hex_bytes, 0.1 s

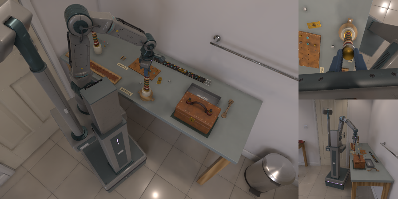R 14 873 798, 0 100 -1, -32 -1 -95, 24. Base. Camera 1118, 3 82 57, 100 -3 0

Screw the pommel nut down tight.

7FC7FE80080C805AA6DED800800800
